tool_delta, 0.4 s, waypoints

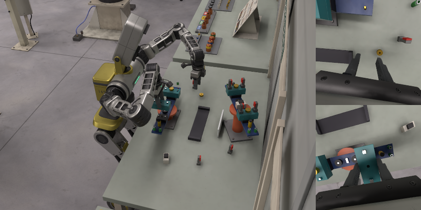R -45 1154 1388, 15 99 -6, -30 -1 -95, 44. L 171 1236 1639, 0 100 -1, 43 1 90, 42. Base. Camera 2206, -3 64 76, 100 5 0

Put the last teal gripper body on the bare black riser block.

R500500504500500500490 L488552571499500454500
